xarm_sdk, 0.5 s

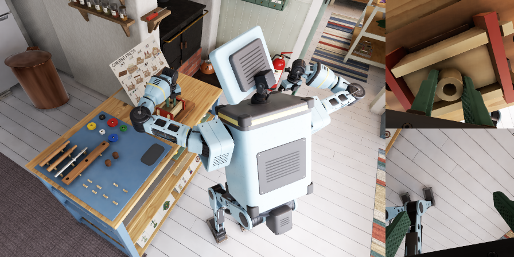R 326 -380 939, 1 -1 -100, 1 -100 1, 110. L 530 281 900, 0 0 -100, 5 -100 0, 31. Base. Camera -462 587 1892, 59 -27 -76, -37 -93 4
right.set_servo_cartesian([326.0, -379.8, 938.6, 179.7, -0.5, 0.5])
right.set_gripper_position(850)
left.set_servo_cartesian([530.2, 281.2, 900.4, -179.8, 0.0, 2.7])
left.set_gripper_position(236)
base.move(0.0, 0.0, 0.0)

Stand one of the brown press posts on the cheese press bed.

right.set_servo_cartesian([326.0, -379.7, 938.6, 179.7, -0.5, 0.5])
left.set_servo_cartesian([530.2, 281.3, 902.2, -179.9, 0.0, 2.7])
left.set_gripper_position(344)
base.move(-0.1, 0.1, 0.0)
